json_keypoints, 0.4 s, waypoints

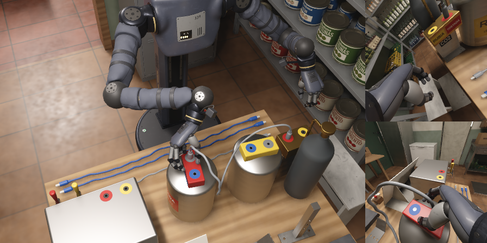R 670 -239 1068, 61 2 -79, 4 -100 0, 44, tips 15 16 124, 24 72 125, 6 78 125, -10 40 65, -22 39 57. L 507 341 958, 0 3 -100, -100 -1 0, 28, tips 15 -25 124, 24 -68 125, 6 -68 126, -10 -40 66, -22 -39 59. Base. Camera 1265 -514 2165, -56 23 -80, 38 93 1
{"right": {"points": [597.0, -241.2, 1163.0, 668.7, -206.5, 1067.8, 671.3, -270.5, 1068.0], "thumb": [14.6, 16.1, 124.3], "index": [24.4, 72.0, 125.4], "middle": [6.5, 78.1, 125.4], "ring": [-9.9, 40.1, 65.0], "little": [-21.7, 38.8, 56.8]}, "left": {"points": [506.9, 337.6, 1077.9, 482.9, 340.4, 957.9, 530.8, 341.0, 957.9], "thumb": [15.2, -25.3, 124.2], "index": [23.9, -68.4, 125.5], "middle": [6.2, -68.0, 125.6], "ring": [-9.6, -40.2, 65.8], "little": [-21.5, -39.2, 59.2]}, "base": [0.0, 0.0, 0.000]}

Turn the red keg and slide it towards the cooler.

{"right": {"points": [597.3, -240.8, 1163.8, 669.1, -207.6, 1068.7, 671.7, -268.1, 1068.8], "thumb": [14.6, 19.1, 124.3], "index": [24.4, 73.2, 125.7], "middle": [6.5, 75.1, 125.4], "ring": [-9.9, 40.0, 66.3], "little": [-21.2, 38.9, 59.8]}, "left": {"points": [506.7, 337.9, 1077.8, 482.6, 340.6, 957.8, 530.8, 341.2, 957.9], "thumb": [15.3, -25.6, 124.3], "index": [23.8, -68.6, 125.5], "middle": [6.2, -68.2, 125.7], "ring": [-9.6, -40.3, 66.6], "little": [-21.0, -39.9, 59.1]}, "base": [-0.1, 0.0, 0.001]}
